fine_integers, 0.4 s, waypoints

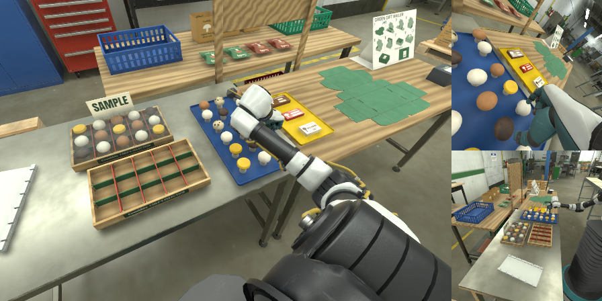R 395 -571 933, -1 -1 -100, 11 -99 1, 41, tips 15 8 124, 15 85 125, 6 44 75, -10 40 66, -21 39 60. Base. Head -43 46. Camera 61 -61 1471, 49 -47 -73, -68 -73 1
39466,-57106,93295,31314,1674,-83,4121,1489,821,12439,1521,8504,12520,628,4380,7462,-970,3993,6638,-2139,3911,6012,0,0,0,-7509,8004

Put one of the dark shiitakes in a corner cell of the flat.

40989,-53942,92458,31278,3013,33,4098,1494,809,12438,1524,8525,12521,630,4381,7474,-1057,3998,6587,-2103,3916,5944,4,1,0,-7483,7998
